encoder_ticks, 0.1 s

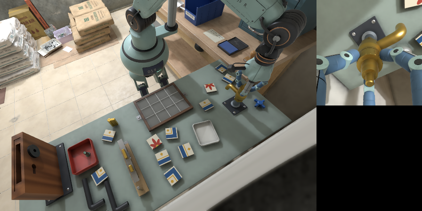R joints -22 33 71 -4 68 -100, 538 215 127, 0 -1 -100, -54 84 0, 35, tips 0 -25 146, 23 13 146, -22 13 146. Torso joints 256. Base. Camera 757 -217 642, -51 15 -85, 41 91 -9
1799,2424,2857,2004,2822,914,35,0,-25,146,23,13,146,-22,13,146,256,0,0,2048

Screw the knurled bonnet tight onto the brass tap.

1799,2425,2857,2005,2822,914,17,0,-13,140,5,3,137,-4,3,137,256,0,0,2048
